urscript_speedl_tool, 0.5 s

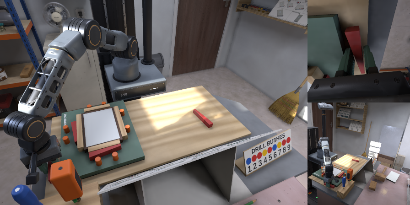R -335 538 325, 0 100 0, -88 0 -47, 24. Base. Camera 1420, 1 63 78, 100 -1 0

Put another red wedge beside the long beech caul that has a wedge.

speedl(in_tool([0.001, -0.001, -0.021, 0.00, 0.00, 0.00]), a=5)
rq_move(228)
set_base([0.000, 0.000, 0.000])
